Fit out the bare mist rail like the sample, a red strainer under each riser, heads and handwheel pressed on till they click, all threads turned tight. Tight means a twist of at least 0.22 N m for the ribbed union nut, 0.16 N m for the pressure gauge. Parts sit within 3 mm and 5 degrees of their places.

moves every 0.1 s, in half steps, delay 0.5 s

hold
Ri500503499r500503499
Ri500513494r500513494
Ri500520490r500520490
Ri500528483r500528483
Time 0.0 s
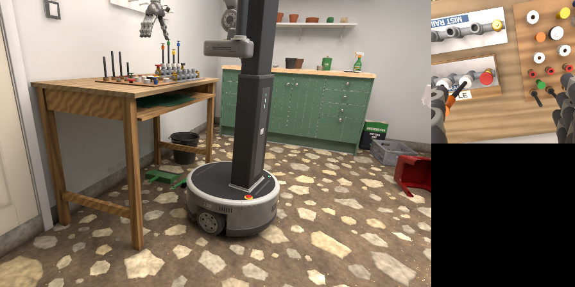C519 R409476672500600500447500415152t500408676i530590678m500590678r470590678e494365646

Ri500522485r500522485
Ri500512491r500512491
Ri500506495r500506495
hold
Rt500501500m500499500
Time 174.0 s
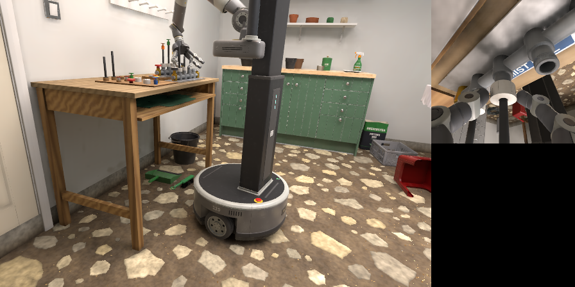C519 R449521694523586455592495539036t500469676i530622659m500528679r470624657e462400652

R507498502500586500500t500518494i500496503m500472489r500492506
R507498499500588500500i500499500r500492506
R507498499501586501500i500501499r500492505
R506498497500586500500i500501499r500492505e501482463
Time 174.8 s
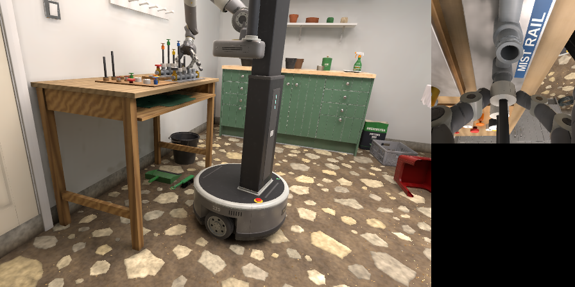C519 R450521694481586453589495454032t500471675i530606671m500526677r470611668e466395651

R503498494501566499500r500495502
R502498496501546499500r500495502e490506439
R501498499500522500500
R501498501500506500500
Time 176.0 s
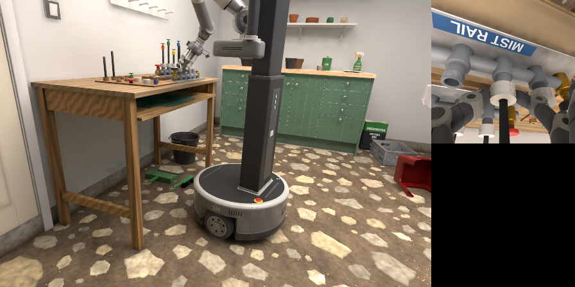C519 R450521693450586498496495400032t500471675i530603673m500526677r470596676e463393627

R495500507500420500500i500501500m500502500r500504498
R497500508500414500500i500508495r500511494
R497500506499412499500t500499500i500516489m500502500r500517491
R494500505499412499500i500513491r500516490
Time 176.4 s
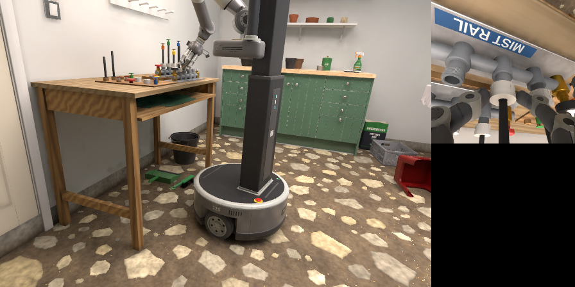C519 R451521693451586491511495401037t500469676i530603673m500529678r470596676e464392632

R493500504500412500500t500499500i500514490r500515490e493524537
R494500503500412500500t500499500i500510492r500512491
R493500501500414500500i500507494r500509493
R492502500499414499500i500504496
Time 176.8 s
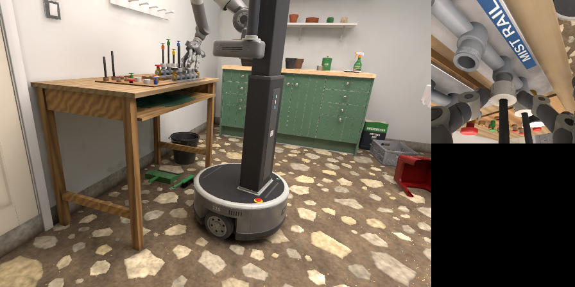C519 R450521694467587463569495427040t500467676i530608670m500531678r470605671e466393648

R493502498499418499500r500503497
R494500497500434500500i500502498
R497498497500456500500r500501499
R499500499500478500500
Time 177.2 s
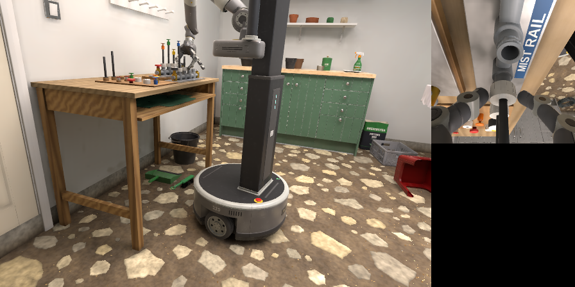C519 R449521694497587450599496487042t500467676i530622659m500531678r470622660e464398654

hold
R500500500500500500500
hold
Rt500504500m500496500
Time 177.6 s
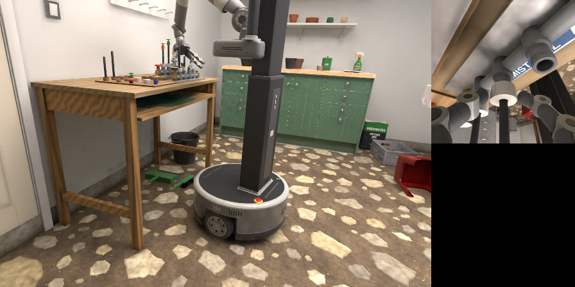C519 R449521694522586455593495537042t500466676i530624657m500532678r470624657e462400653

Rm500495500
Rt500504500
R500500500500502500500t500501500
R500500500500506500500t500507498i500496504m500487496r500496504
R503500500500520500500t500514495i500493506m500477491r500493506
R504500502500538500500t500518494i500493506m500472489r500493506
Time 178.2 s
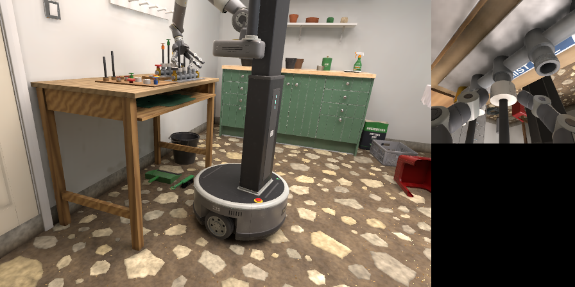C519 R449521694524586456592495539037t500469676i530625657m500529678r470625657e462400653

R504498502500560500500i500492506r500492506
R507498502500578500500t500518494i500492506m500473490r500492506
R507498502500586500500i500492506r500492506
R507498499500588500500i500492505r500492505e506482483
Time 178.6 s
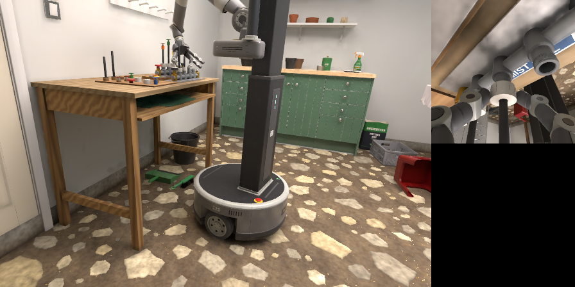C519 R449521694520586454594495533032t500471675i530622660m500526677r470622660e462400653

R507498499500586500500i500492505r500492505
R506498497500586500500i500492505r500492505
R507498496500586500500i500492505r500492504
R506498495500586500500
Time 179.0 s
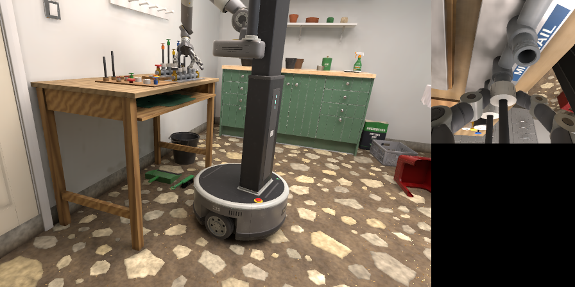C519 R449521694493586450597495478031t500472675i530612667m500526677r470612667e465397654

R503498494501586499500
R503498494501582499500r500495502e489496417
R503498494501566501500
R502498496501546501500
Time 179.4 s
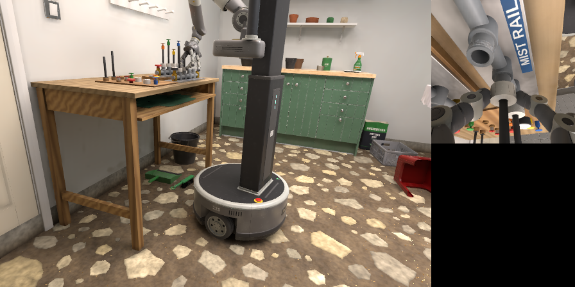C519 R450521694463586465562495422031t500472675i530603673m500526677r470603673e466393647

R501498499500524500500
hold
hold
Rt500513496m500480493
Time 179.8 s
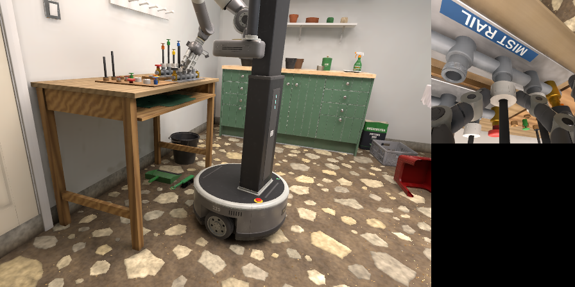C519 R450521693450586492507495400031t500472675i530600675m500526677r470596675e464392632

R501498501500496500500t500504499m500493498
R500498503500482500500t500499500m500501500
R501498504500460500500t500498500m500502500
R500500506500436500500t500497500m500502500
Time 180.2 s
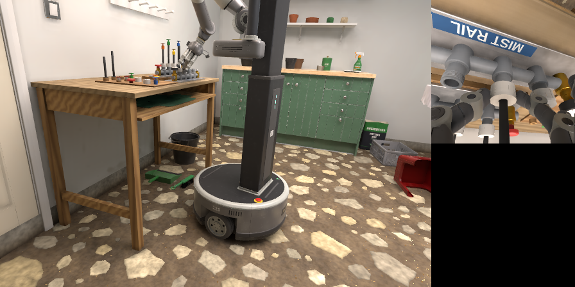C519 R450521693450586498496495400031t500472675i530599675m500526677r470595676e463392628

R497500506500420500500
R494500505499414499500
R494498505499412499500t500499500i500508495m500502500r500510495
R494498505500412500500t500499500i500514491r500519489
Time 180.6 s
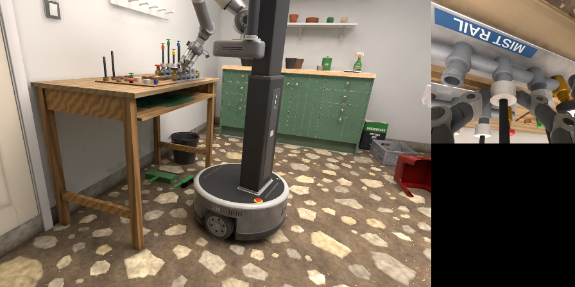C519 R451521693451586490511496401035t500470675i530599675m500528678r470595676e464392633

R496500504500412500500t500498500i500515490r500520488
R494502503499414499500i500515489m500501500r500518488e488526525
R493500501499414499500i500512491r500511492
R492500500500414500500i500509493r500508494
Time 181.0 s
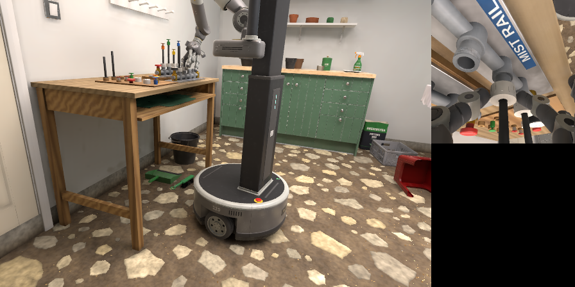C519 R450521694467587463569495427038t500468675i530601674m500530678r470597675e466393648

R493500498500418500500i500505496
R494500497500434500500i500502498r500503497
R496500498500456500500r500501499
R499500499500478500500
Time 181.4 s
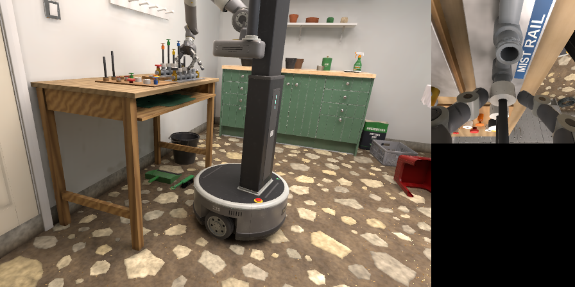C519 R449521694498587450599495487042t500466675i530619661m500531678r470620661e465398654

hold
R500500500500500500500
hold
Rt500503500m500496500
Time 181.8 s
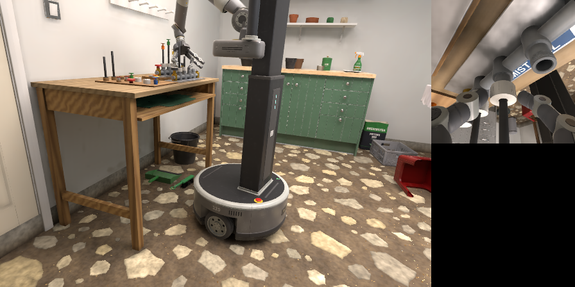C519 R449521694522587455593495537042t500466675i530624658m500531678r470624657e463400653

Rt500504500
R501500499m500496500
R501500499500502500500t500504500m500497500
R500500500500506500500i500499501m500494499r500499501
R501500501500520500500t500510497i500494505m500483495r500495504
R504500502500538500500t500516495i500493506m500473490r500493506
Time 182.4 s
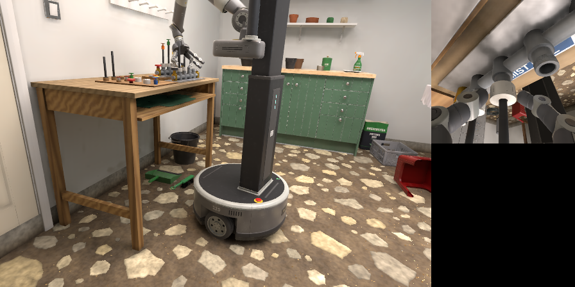C519 R449521694523587456592495540038t500468675i530624657m500529678r470625657e462400653

R506500500500560500500t500517494i500492506m500472489r500493506
R506500500500578500500t500518494i500492506r500492506
R506500500500586500500t500517495i500492506m500475491r500492506
R507498499500588500500t500516495i500492505r500492506e508484485
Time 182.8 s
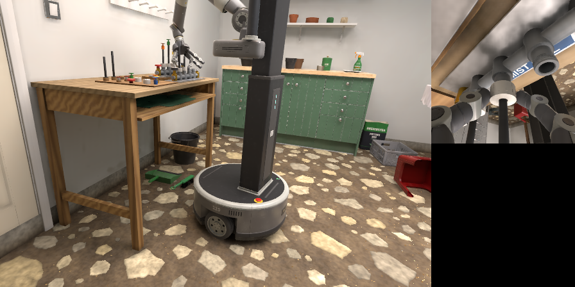C519 R449521694520587454594495533033t500471676i530623658m500527678r470623658e463400654

R509498497500588500500t500515495i500492505m500476491r500492505
R507500496500586500500t500514496i500492505m500477492r500492505
R506500495501586501500t500513496i500492505m500479492
R506500495500586500500i500492505m500479493r500494504
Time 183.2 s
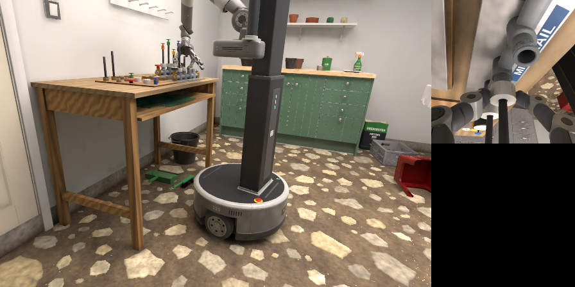C519 R450521694493587450597495478031t500472675i530613666m500526678r470614666e465397654

R503500494500586500500t500512496i500493503m500480493r500495503
R502500493500582500500i500496502e488496419
R503498494501566499500i500497501r500499500
R500500497501546499500
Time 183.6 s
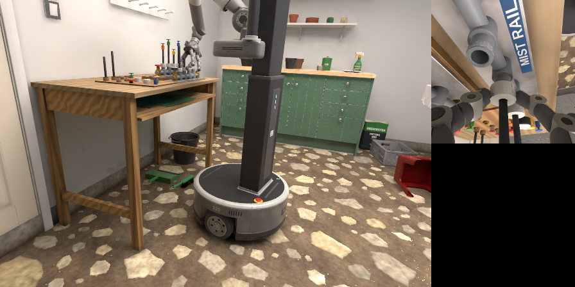C519 R450521694463586466562495422031t500472675i530603672m500526678r470605672e466393647

R501500499500522500500i500498501r500499500
Rr500497501
R501500501500500500500
Ri500499500r500496501
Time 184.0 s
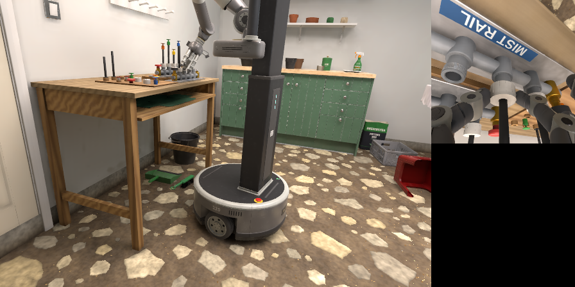C519 R451521693451587492506495400031t500471675i530597675m500526678r470600675e464392631

Rt500509497m500484495r500498501
Rt500503499m500495499r500501500
R500498500500496500500t500499500i500501500m500501500
R500500503500480500500t500498500m500502500
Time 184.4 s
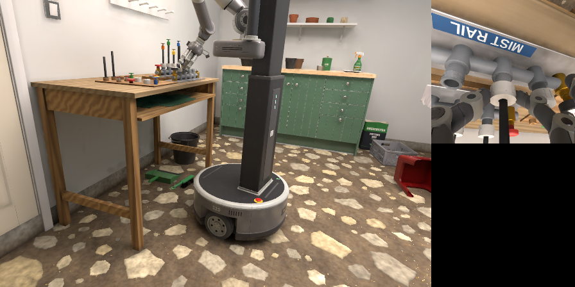C519 R451521693450586498496495400031t500471675i530595676m500526678r470598675e464392628

R498500504500460500500t500497500m500503500
R497500506500436500500t500497500
R497500506500420500500m500502500
R497500508500412500500t500499500i500504498m500502500r500504498
R495500507500410500500i500516491r500515491
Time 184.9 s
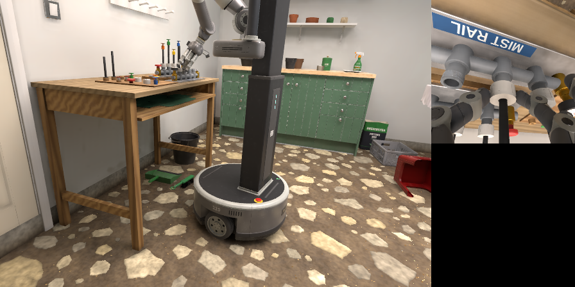C519 R451521693450587495502495400035t500470675i530595676m500528678r470598675e464392630

R494500505499412499500t500499500i500520488r500516490
R493500504499412499500i500519487m500501500r500516489
R493500501500412500500i500515489r500514490
R493500501500414500500i500510492r500511492
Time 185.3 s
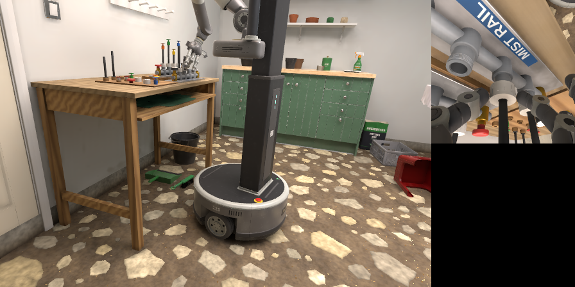C519 R450521694461587469555496417040t500467675i530596676m500530678r470598675e466392645

R492500500499414499500i500506495
R493500498499418499500r500502498e482520495
R494500497500434500500
R497500497500454500500r500501499
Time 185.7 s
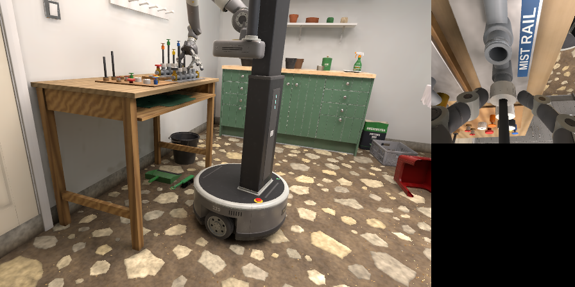C519 R450521694490587451596495471042t500466676i530618662m500531678r470618663e466396654

R500500500500476500500
hold
hold
Rt500503501m500495500
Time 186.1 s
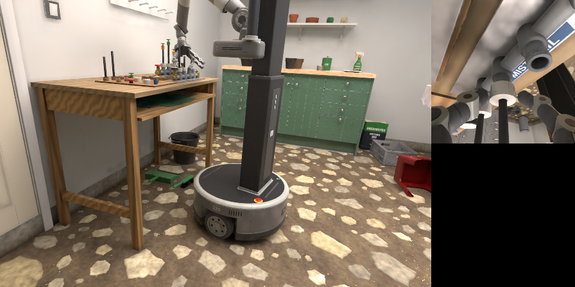C519 R449521694519586454595495531042t500466676i530624657m500532678r470624658e463400654

R500500500500502500500t500504501
Rt500505500m500495500
R500500500500506500500t500503499m500496499
R503500500500520500500t500507497i500496503m500488496r500496503
R504500502500538500500t500513495i500493506m500478492r500493506
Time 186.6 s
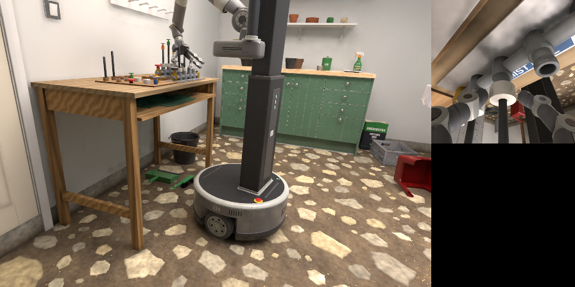C519 R449521694524586456591495541042t500466676i530624657m500532678r470624657e462400653

R506500500500562500500t500516495i500492506m500474490r500492506
R507498502500580500500t500517494i500492506m500473489r500492506
R508498500500586500500t500518494i500492506m500472489r500492506
R507498499501588501500i500492505r500492505
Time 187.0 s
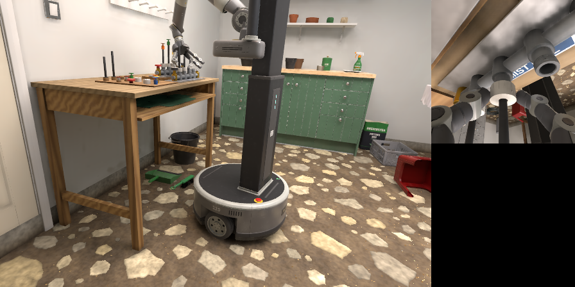C519 R449521694522586455593495537035t500470676i530624657m500528678r470624657e463400654

R506498497501588501500i500492505r500492505
R507498496500588500500t500517495i500492505m500473490r500492505e503482465
R506498495500588500500i500492505r500492505e498484453
R505498493500586500500i500492505m500474490r500492505
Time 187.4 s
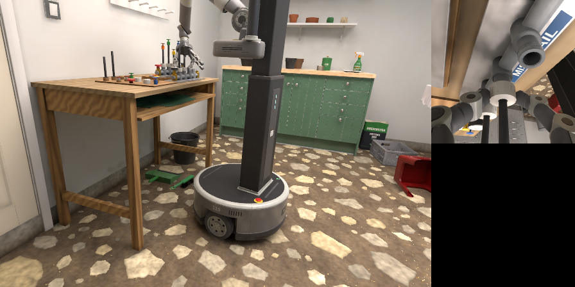C519 R449522694498586450599495487031t500471675i530615665m500526677r470615665e465397655

R505498493500586500500t500516495i500492504r500492504
R503498494500582500500t500516495m500476491
R502498496500566500500t500515495i500496502
R502498496500546500500i500497501m500477492r500497501
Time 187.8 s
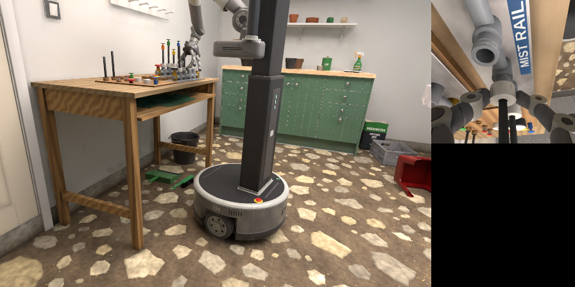C519 R450522694466586463568495427031t500471675i530605671m500526677r470605671e466393647

R500498497501524499500t500514496m500478492
hold
Rt500513496
Rm500479493
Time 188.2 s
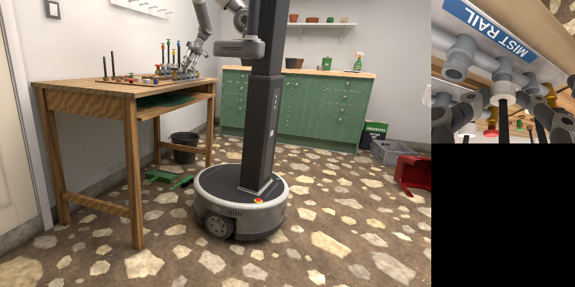C519 R451522693451586490511495401031t500471675i530597675m500526678r470597676e465391633

hold
hold
Rt500506498m500490497
R500498500500498500500t500499500m500499500
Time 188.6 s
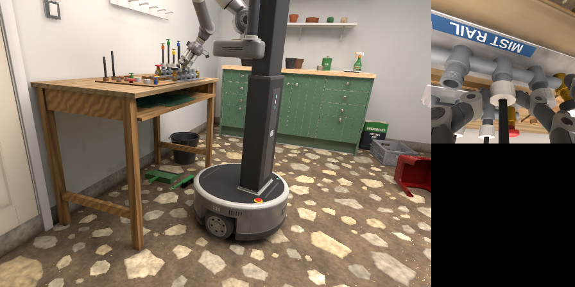C519 R451522693450587498495495400031t500471675i530594676m500526678r470594676e465391628

R501500501500482500500t500498500m500501500
R501500504500460500500t500498500m500503500
R498500507499436501500t500497500m500504500
R495500507499420501500e506510577
R497500508500414500500
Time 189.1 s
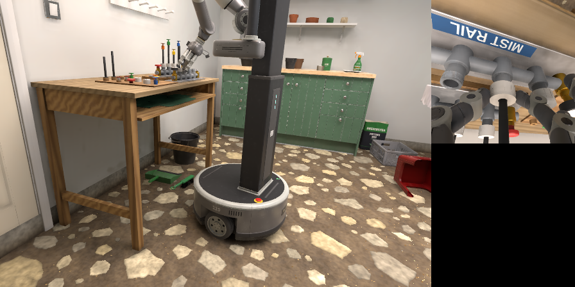C519 R451521693450587498496495400033t500470676i530594676m500526678r470594676e465391628

R497500506500412500500i500514493m500502500r500514493
R494500505499412499500i500517491r500520489
R494500505499412499500i500521488r500522486
R493500501500412500500i500518488r500516489
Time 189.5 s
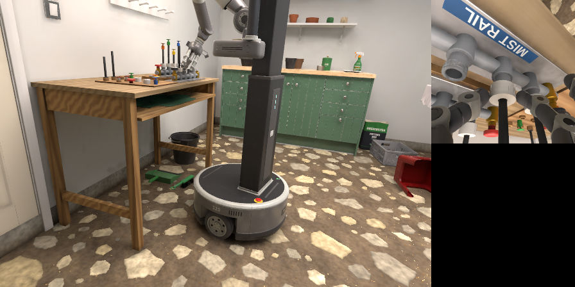C519 R450521693455586477540496408040t500467676i530594676m500530678r470594676e466391642

R492500500500412500500i500513490r500512491
R494500500500414500500i500507494
R493500498500418500500i500504496r500503497
R494500497500434500500
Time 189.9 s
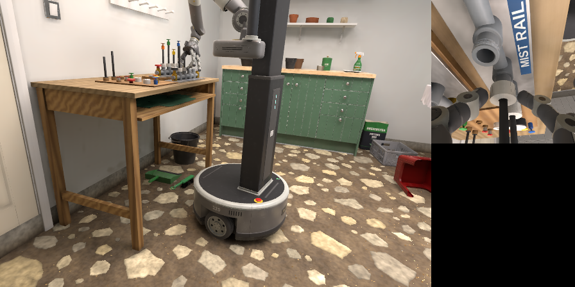C519 R450521694481587454589495454042t500466676i530611668m500532678r470612667e466395653

R496500498500454500500i500503497r500501499
R499500499501478499500i500503497
R500500500500494497500
Rr500504496
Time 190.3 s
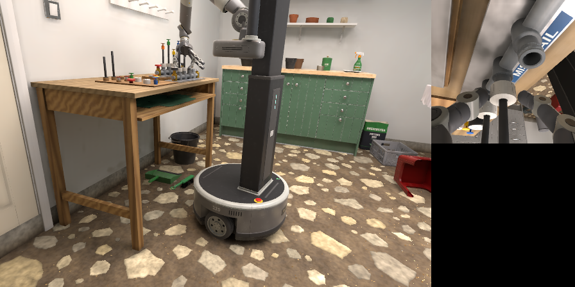C519 R449521694513587452598496519042t500466676i530623659m500532678r470624658e464399655

Rr500503497
Rt500504500m500495500r500502498
Rt500505500
R501500499501502501500m500495500
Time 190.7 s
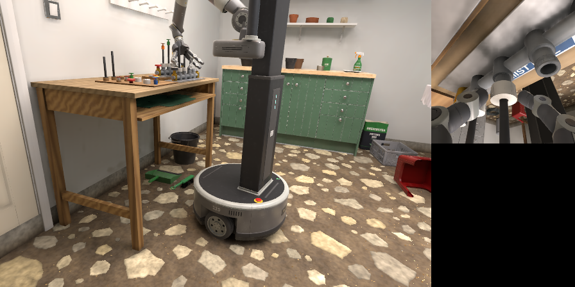C519 R449521694524586456591495540042t500466676i530621660m500532678r470622659e463400654

Rt500501500m500497499
R500500500500504500500t500507498i500502498m500487496r500500499
R501500501499520499500t500514495i500498501m500477491r500497503
R504500502500538500500t500518494i500494504m500471489r500494505
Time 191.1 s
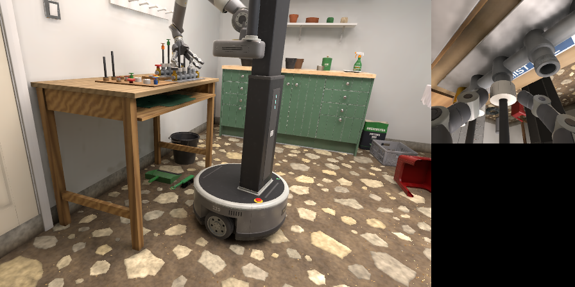C519 R449521694524586456592495540037t500468676i530620661m500529678r470622659e463400654

R506500500499560501500i500494505m500472489r500493505
R507498502499580501500t500518494i500496503m500472489r500492506e510488502
R506498500500588500500i500498501r500493505
R507498499501586499500r500493505
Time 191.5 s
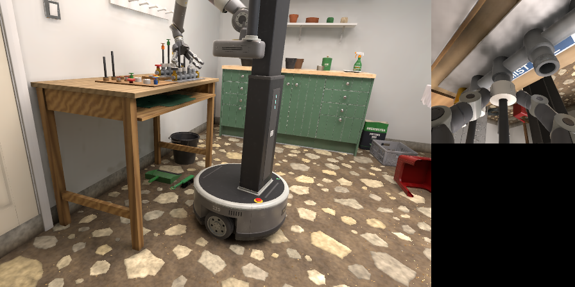C519 R449521694521586454594494533033t500471675i530618663m500527678r470619662e463400654

R507498499500586500500r500496503
R506500497501588501500i500502498r500498501
R506498495501588501500
R505498493500586500500
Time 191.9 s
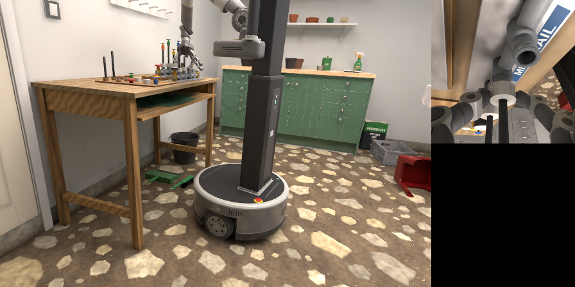C519 R449522694493586450597495478032t500471675i530609670m500526677r470611668e465397655

R503500494500586500500
R503498494500582500500
R502498496500566500500e489500429
R500500497500546500500
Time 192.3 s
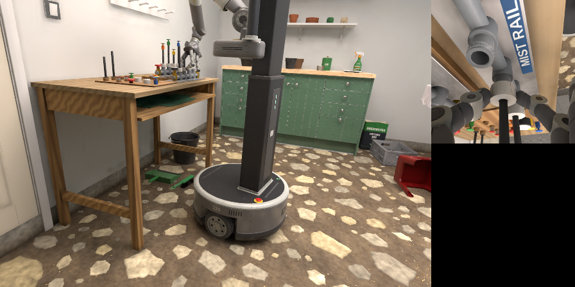C519 R450522694463586466562495422031t500471675i530603674m500526677r470604673e467392648

R501498499501524499500
hold
R500498500500500500500
hold
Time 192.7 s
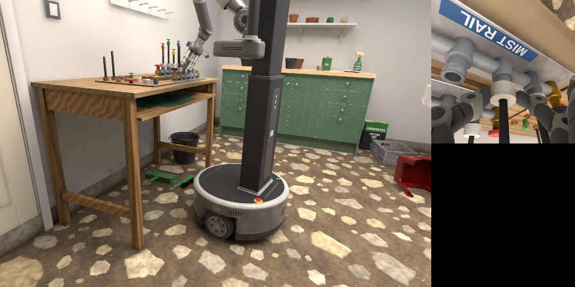C519 R451522693450586492506495400031t500471675i530602674m500526677r470602674e465391633

Rt500513496i500505497m500479493r500506496
Rt500504499i500502499m500493498r500502499
R500498500500498500500t500499500i500501500m500501500r500501500
R500500503500482500500t500498500m500502500
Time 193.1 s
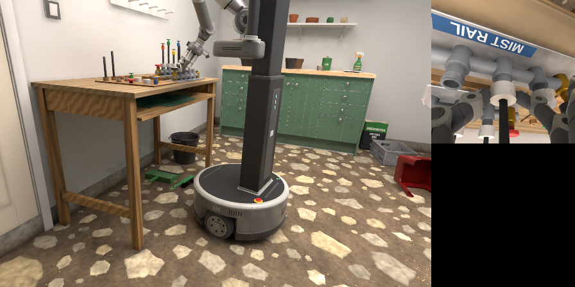C519 R451522693450587498496495400031t500471675i530602674m500526677r470602674e465391629

R500500503500460500500t500497500m500503500
R500500506500438500500i500498501r500499501
R498500507500420500500i500503499r500503498
R495500507499412499500t500499500i500511493m500501500r500510493
